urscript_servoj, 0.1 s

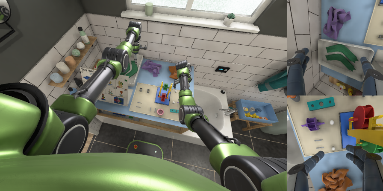R joints -9 34 61 -34 -102 -85, 655 -178 155, -3 10 -99, 3 99 10, 54, tips 0 -36 146, 12 35 146, -12 35 147. L joints 0 67 22 0 -105 0, 814 221 292, 41 0 -91, -91 0 -41, 126, tips 0 75 145, 12 -74 147, -12 -74 147. Torso joints 821. Base. Camera 102 14 928, 46 10 -88, 21 -98 0
servoj([-0.1551, 0.5936, 1.0678, -0.5942, -1.7724, -1.4846]) # right
rq_move(145) # right
set_thumb([0.000, -0.036, 0.146]) # right
set_index([0.012, 0.035, 0.146]) # right
set_middle([-0.012, 0.035, 0.147]) # right
servoj([0.0005, 1.1681, 0.3889, 0.0004, -1.8321, -0.0007]) # left
rq_move(0) # left
set_thumb([0.000, 0.075, 0.145]) # left
set_index([0.012, -0.074, 0.147]) # left
set_middle([-0.012, -0.074, 0.147]) # left
set_torso([0.821])
set_base([0.000, 0.000, 0.0000])

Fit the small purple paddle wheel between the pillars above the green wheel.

servoj([-0.0983, 0.3702, 1.3137, -0.6219, -1.7006, -1.5179]) # right
rq_move(146) # right
set_thumb([0.000, -0.037, 0.145]) # right
servoj([0.0005, 1.1657, 0.3937, 0.0001, -1.8345, -0.0005]) # left
set_base([0.000, 0.000, 0.0005])
